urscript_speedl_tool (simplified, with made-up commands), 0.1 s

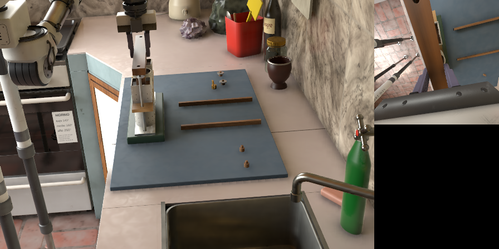R -169 529 1441, 0 100 0, 100 0 5, 35. Base. Camera 767, -3 48 88, 100 6 0

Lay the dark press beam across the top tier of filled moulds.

speedl(in_tool([0.002, -0.004, 0.025, 0.00, 0.00, 0.00]), a=5)
rq_move(194)
set_base([0.000, 0.000, 0.00])
